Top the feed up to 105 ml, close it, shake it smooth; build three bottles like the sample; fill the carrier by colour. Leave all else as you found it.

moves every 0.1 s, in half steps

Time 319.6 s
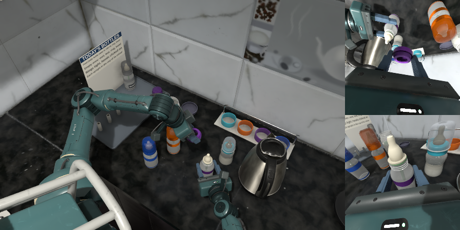C550 R526733385480526595598500520054e546700261 L517700391547587515471500596050e423675411

L576544435499524498500
L558544451500516500500
L533548474500510500500
L513554490
L502554499499502498500
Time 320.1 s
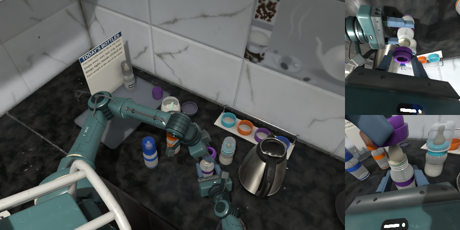C550 R526733385480526595598500520054e546700261 L528713382549587509482500598050e436679411

L500546500
L500526500
L500508500
hold
hold
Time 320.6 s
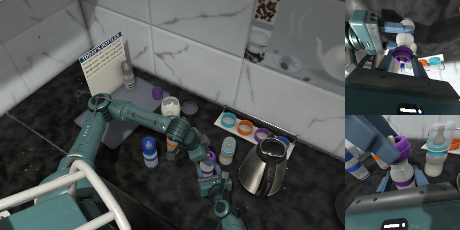C550 R526733385480526595598500520054e546700261 L528718382549587509482500598050e435682411

hold
L498502497510500497500
L495504494519500495500
L497508492522500495500
L499510496519500498500
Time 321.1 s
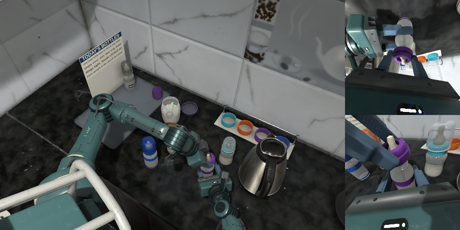C550 R526733385480526595598500520054e546700261 L527719381551584520482488598050e436682411

L500508500
L501504504
L501502507
L502502506496500501500
L501502504488500501500
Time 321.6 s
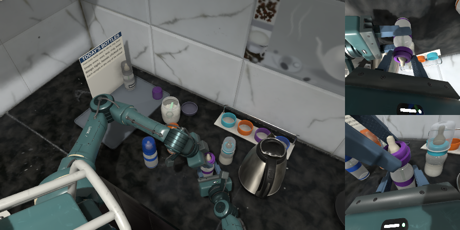C550 R526733385480526595598500520054e546700261 L527720382551584520482488598050e436682410

L500502503481500502500
L500502500481500502500e488494501
L500504500485500504500
L500506500491500502500
L500508500
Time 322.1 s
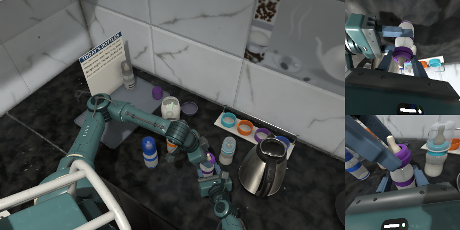C550 R526733385480526595598500520054e546700261 L527721382549587509482500598050e434682411

L500504500500500500500
hold
L500500500
hold
hold
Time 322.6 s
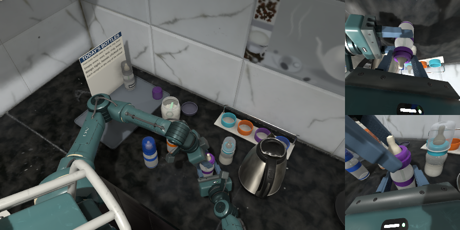C550 R526733385480526595598500520054e546700261 L527722382549587509482500598050e434682411

L500506500
L500510500500500500515
L500508500
L500504500
hold
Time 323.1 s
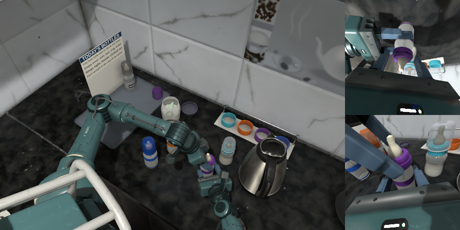C550 R526733385480526595598500520054e546700261 L527723382549587509482500598065e434683411

hold
hold
L493478498
L488454497497496502500
L486432498491486507500
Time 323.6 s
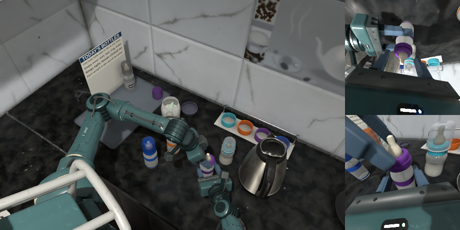C550 R526733385480526595598500520054e546700261 L525717382548587509480501598065e433681411

L488422497484474512500
L490408497478460517500
L494402499475450523500
L500410500476450524500e559448481
L507432499482456522500e551452480
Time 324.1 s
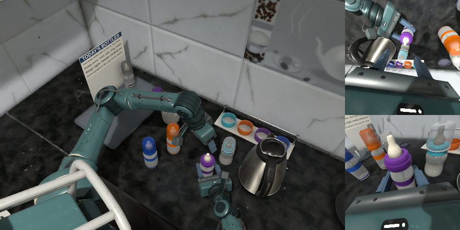C550 R526733385480526595598500520054e546700261 L524693381528596505442513581065e444671408

L514470502486464518500
L518510504490468513500
L512548503490464516500
L507572502490456520500
L501590502490454523500
